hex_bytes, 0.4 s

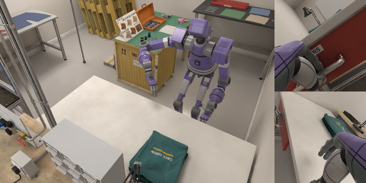R 117 1154 1298, 4 99 -13, 27 -14 -95, 61, tips 14 9 124, 21 85 125, 4 85 125, -13 85 122. L 489 1364 1082, -34 79 -51, 44 61 66, 2, tips 15 -38 123, 20 -55 124, 4 -56 124, -12 -57 122. Base. Camera 2067, -1 67 75, 100 2 0

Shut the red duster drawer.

8008008008008008005B8800800800800800800800800800800800800800800800800800800FFF7EF93A88E80778882B7F77C88187FE7C7811800800800
